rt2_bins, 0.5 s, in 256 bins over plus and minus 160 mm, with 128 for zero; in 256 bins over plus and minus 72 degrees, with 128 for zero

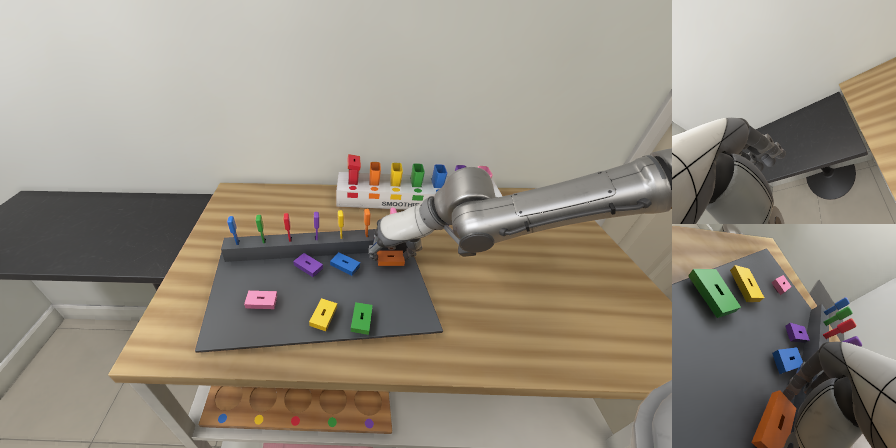R 582 -305 837, 29 -11 -95, 33 94 0, 34, tips 13 16 134, 17 85 136, 7 47 79, -11 44 70. L 562 352 1127, 0 0 -100, -100 0 0, 104, tips 9 10 133, 25 -112 135, 7 -113 135, -11 -113 131. Base. Head -18 39. Camera 136 -27 1349, 73 -24 -63, -31 -95 0

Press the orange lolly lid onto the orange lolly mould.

0 144 123 208 128 128 115 210 129 138 124 130 118 124 128 128 124 128 128 125 128 128 128 128 128 128 0 128 128 128 128 128 128 128 128 128 128 128 128 128 128 128 128 128
